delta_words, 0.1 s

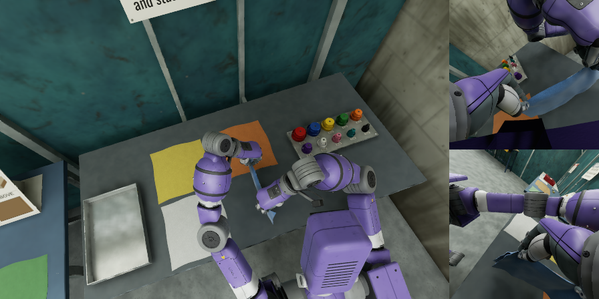R 87 820 204, 0 100 0, -95 0 -30, 0, tips 15 41 125, 23 54 125, 8 53 126, -10 43 55. L 35 814 367, 0 100 0, -95 0 -30, 0, tips 15 -43 122, 17 -57 123, 6 -45 62, -10 -44 55. Base. Camera 989, -7 88 47, 100 8 0

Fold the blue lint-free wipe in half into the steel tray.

R left 27 up 5 near 6 tipaway 0 open 1t503525489i498490496m498487493r500499501 L left 28 up 4 near 6 tipaway 0t503480491i504519491m500500500r500500500 B500500500
